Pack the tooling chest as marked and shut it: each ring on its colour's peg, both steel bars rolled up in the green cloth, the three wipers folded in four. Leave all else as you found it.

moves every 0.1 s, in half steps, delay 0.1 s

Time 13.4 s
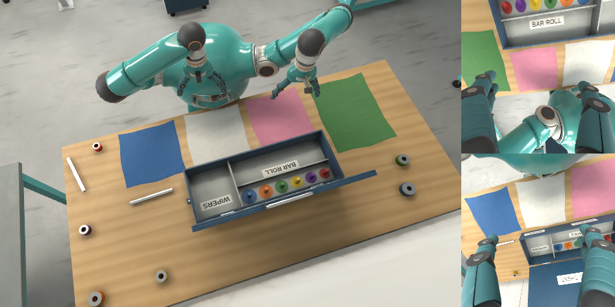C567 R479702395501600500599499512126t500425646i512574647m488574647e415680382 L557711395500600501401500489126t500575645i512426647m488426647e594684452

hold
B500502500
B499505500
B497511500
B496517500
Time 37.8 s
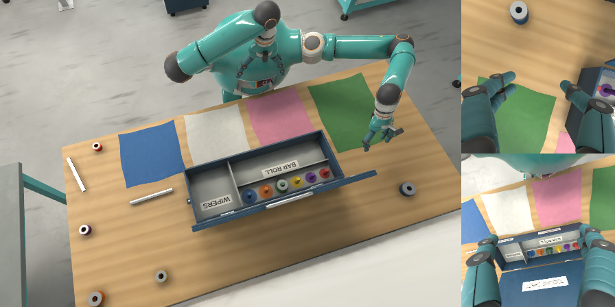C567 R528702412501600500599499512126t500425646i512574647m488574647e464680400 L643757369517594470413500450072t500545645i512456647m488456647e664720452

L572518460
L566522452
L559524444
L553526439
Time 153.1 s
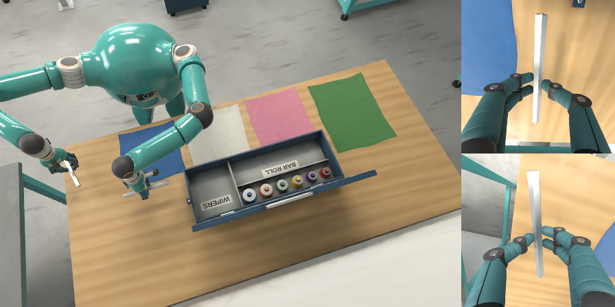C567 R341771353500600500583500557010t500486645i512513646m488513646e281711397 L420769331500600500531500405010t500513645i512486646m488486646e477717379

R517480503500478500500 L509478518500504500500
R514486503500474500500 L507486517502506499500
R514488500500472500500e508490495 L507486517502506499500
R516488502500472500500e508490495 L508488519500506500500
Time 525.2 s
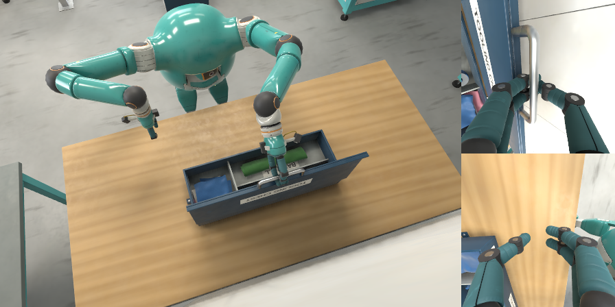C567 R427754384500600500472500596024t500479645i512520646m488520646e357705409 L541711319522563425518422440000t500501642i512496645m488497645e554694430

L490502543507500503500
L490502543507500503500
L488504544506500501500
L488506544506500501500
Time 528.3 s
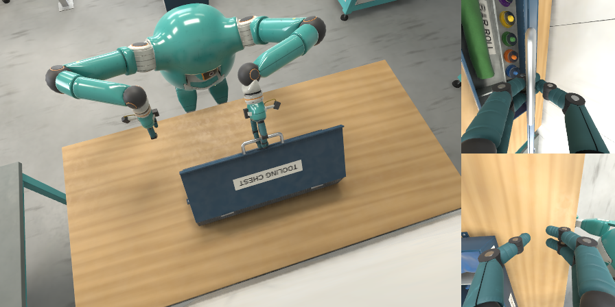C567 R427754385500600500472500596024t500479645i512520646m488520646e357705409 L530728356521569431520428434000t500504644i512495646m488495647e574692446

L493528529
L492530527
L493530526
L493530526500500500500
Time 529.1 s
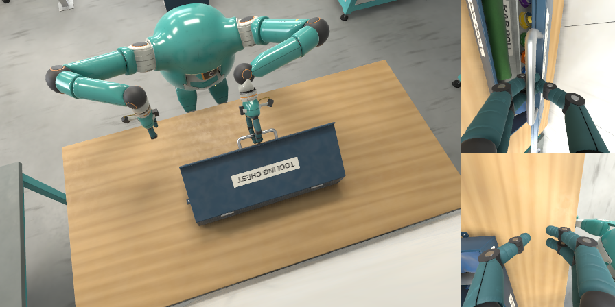C567 R427754385500600500472500596024t500479645i512520646m488520646e357705409 L527742368521569430520427434000t500504644i512495646m488495647e578695448

L494534520
L495536518
L495536518500500500500
L495536515497502499500
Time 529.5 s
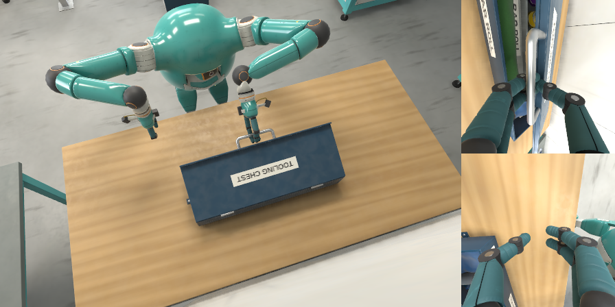C567 R427754384500600500472500596024t500479645i512520646m488520646e357705409 L526749372521568429519426435000t500504644i512495646m488495647e578698447

L494538513
L496538512e496508491
L496538512499500498500
L495538511497500499500
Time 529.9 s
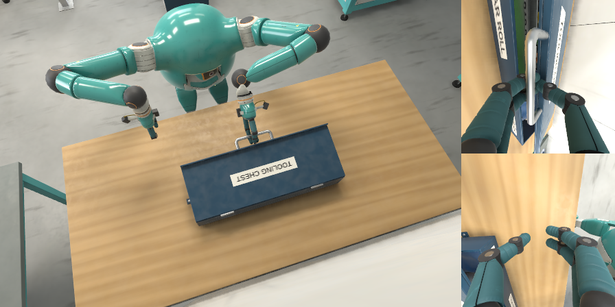C567 R427754385500600500472500596024t500479645i512520646m488520646e357705409 L525758375521567428519425436000t500504644i512495646m488495647e579700445

L497536509
L499524506
L499514506500500500500
L499506503
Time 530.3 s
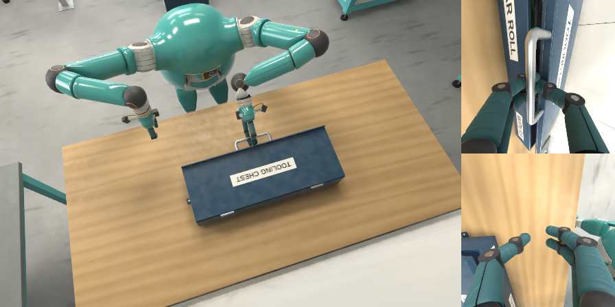C567 R427754384500600500472500596024t500479645i512520646m488520646e357705409 L524766376521565427518424437000t500504644i512495646m488495647e579704442

hold
hold
hold
L500500500
L498502501
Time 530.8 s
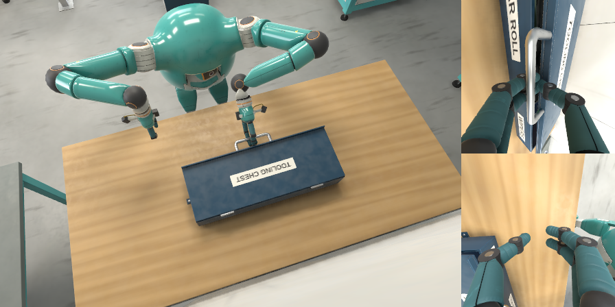C567 R427754385500600500472500596024t500479645i512520646m488520646e357705409 L524767376521565427518424437000t500504644i512495646m488495647e579704442

L499506503
L499510503
L498510501
L498510501497500499500
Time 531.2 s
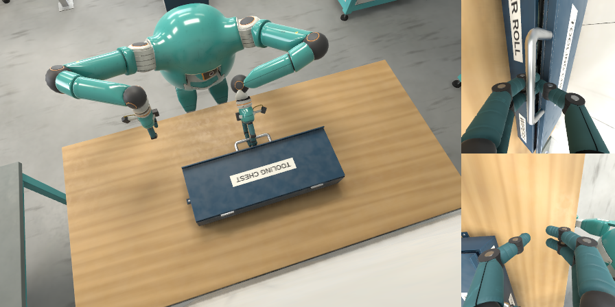C567 R427754385500600500472500596024t500479645i512520646m488520646e357705409 L524769377521565427518424437000t500504644i512495646m488495647e579706441

L501510502
L501510502500500500500e496500498
L498510501
L498508501
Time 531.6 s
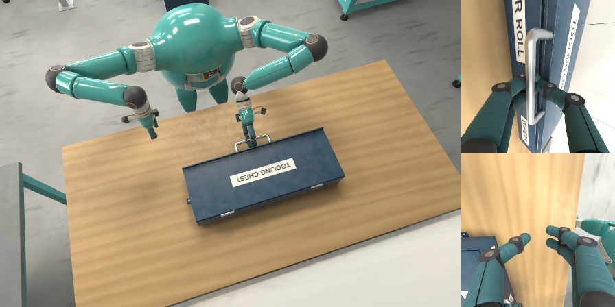C567 R427754385500600500472500596024t500479645i512520646m488520646e357705409 L524771377521564427518424438000t500504644i512495646m488495647e578707440

L501508502
L499506503500500500500
hold
L500502500
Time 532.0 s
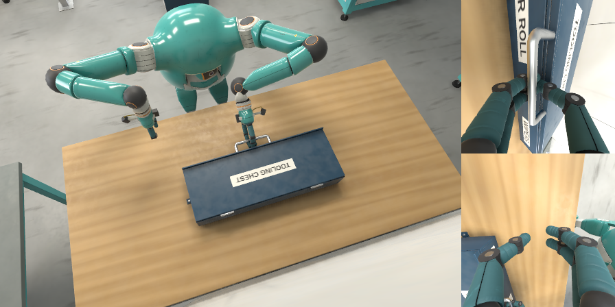C567 R427754385500600500472500596024t500479645i512520646m488520646e357705409 L524773377521564426518423438000t500504644i512495646m488496647e578707440

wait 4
L500502500
hold
hold
hold
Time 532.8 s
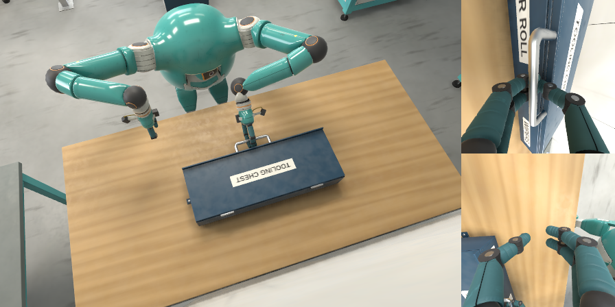C567 R427754385500600500472500596024t500479645i512520646m488520646e357705409 L524773377521564427518424438000t500504644i512495646m488496647e578708440

Lt500501500i500500499m500501499
L498500501t500508501i500493501m500494500
L499500503t500515501i500486501m500486500
L499500506t500516501i500485501m500486500
L499500506t500512501i500489500m500487500
L499500503t500510501i500494500
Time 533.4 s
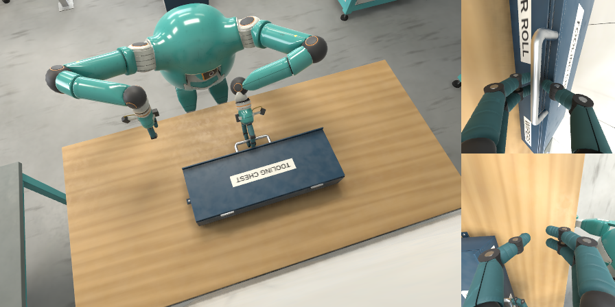C567 R427754385500600500472500596024t500479645i512520646m488520646e357705409 L524773378521565427518424438015t500516644i512483647m488485647e578708440

L499500503t500509501
L499500503
L499500503t500507502
Lt500506502
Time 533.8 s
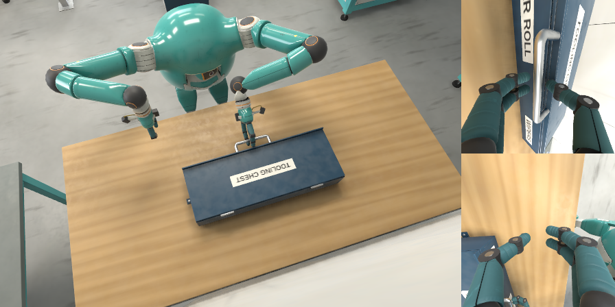C567 R427754385500600500472500596024t500479645i512520646m488520646e357705409 L524773379521564427518424438026t500522645i512479647m488479647e578708439

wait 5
Lt500504502
hold
Lt500503502
hold
hold
L499496503t500504501
L497490509
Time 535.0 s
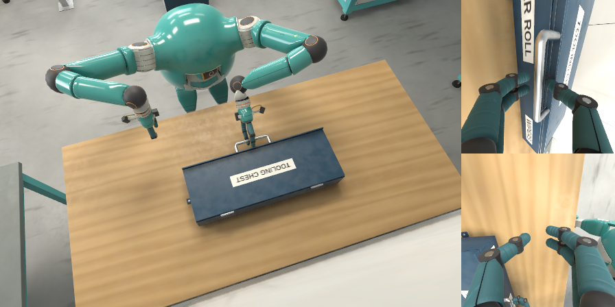C567 R427754385500600500472500596024t500479645i512520646m488520646e357705409 L524773379522564427518423438026t500523646i512479647m488479647e578707440

L495484518t500503500
L493478526t500499499
L493476529t500497499e495476511
L493476529
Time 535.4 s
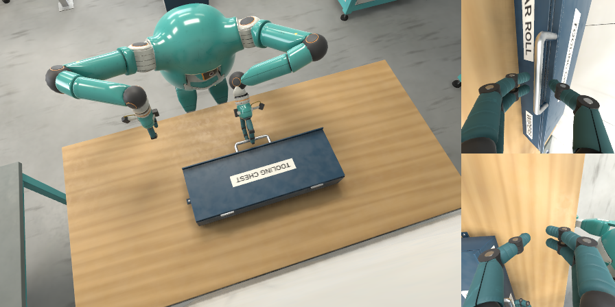C567 R427754385500600500472500596024t500479645i512520646m488520646e357705409 L522770383521564427518423438029t500526647i512479647m488479647e578706441

L494482523t500497499
L495486515
L498494508
hold
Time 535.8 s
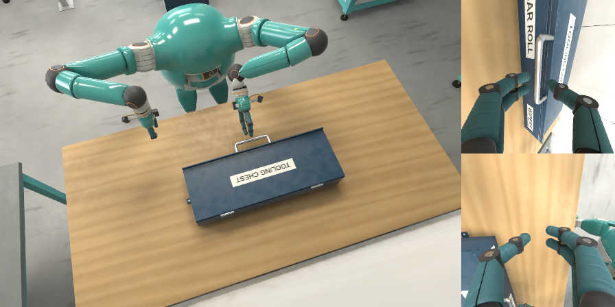C567 R427754385500600500472500596024t500479645i512520646m488520646e357705409 L521765388521564427518423438026t500522645i512479647m488479647e577702443

hold
hold
Rt500491500i500509500m500509500 L504494507506500501500t500509500i500491500m500491500
Rt500482500i500517500m500517500 L510488515514500503500t500517500i500483500m500483500
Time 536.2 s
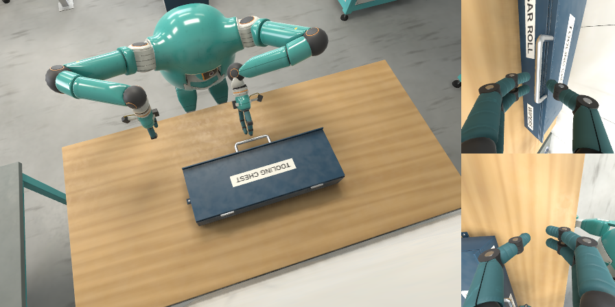C567 R427754385500600500472500596024t500479645i512520646m488520646e357705409 L521765388521565427518424438026t500522645i512479647m488479647e577702443

Rt500475500i500525500m500525500 L515480523523500506500t500524500i500476500m500476500
Rt500477500i500524500m500524500 L520478530529500507500t500523500i500477500m500477500
L521474532532500508500
Rt500492500 L523476531533500510500
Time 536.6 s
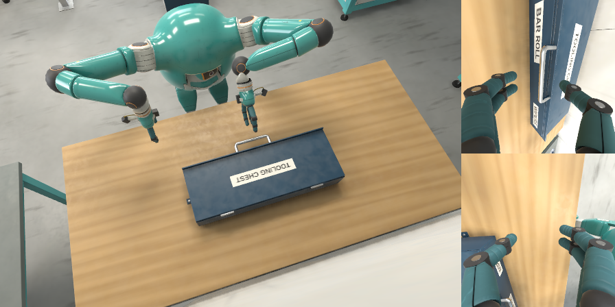C567 R427754385500600500472500596078t500452646i512547647m488547647e357705409 L525760395517579442522439424079t500549646i512453647m488453647e584699453

L524478532533498510500
L523478535532500508500e516492539
L525478538532500508500
L530480542532500508500
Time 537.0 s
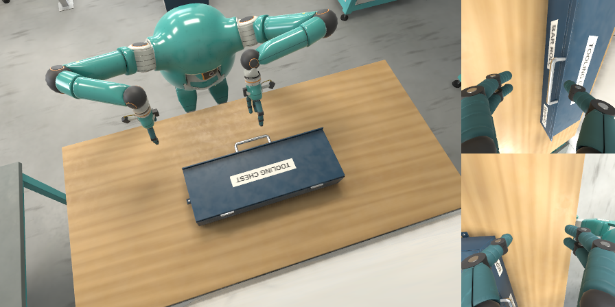C567 R427754385500600500472500596084t500449646i512550646m488550647e357705409 L529756402512591459525458413084t500552645i512450647m488450647e587698460

L537484545532500508500
L537486545532500508500
L529490536526498507500
L519492526518498505500
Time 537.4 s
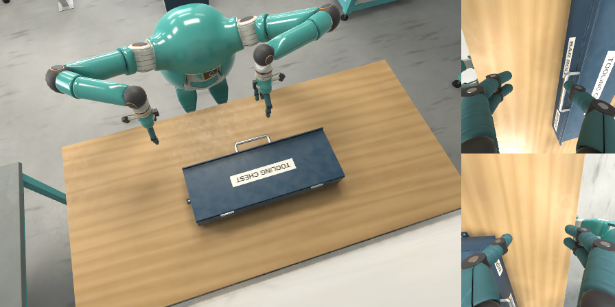C567 R427754385500600500472500596084t500449646i512550646m488550647e357705409 L537752413505598482528482406085t500552645i512450647m488450647e592700469

L512496514511500502500
hold
hold
hold
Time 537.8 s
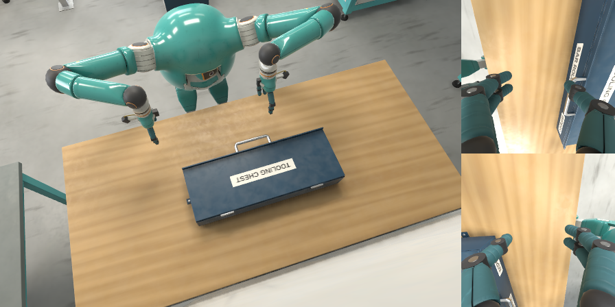C567 R427754385500600500472500596084t500449646i512550646m488550647e357705409 L538752415503599487528487405085t500552645i512450647m488450647e592700470

hold
hold
hold
hold
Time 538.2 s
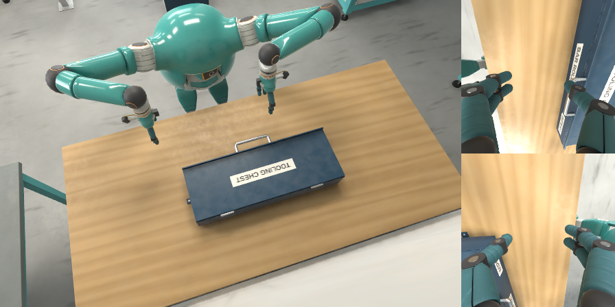C567 R427754385500600500472500596084t500449646i512550646m488550647e357705409 L538752415504599487528487405085t500552645i512450647m488450647e592700470

hold
hold
hold
hold
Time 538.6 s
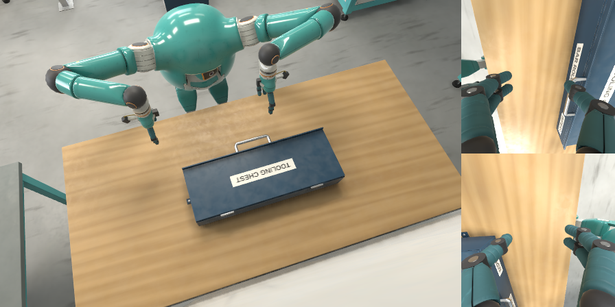C567 R427754385500600500472500596084t500449646i512550646m488550647e357705409 L538752415504599487528487405085t500552645i512450647m488450647e592700470

done
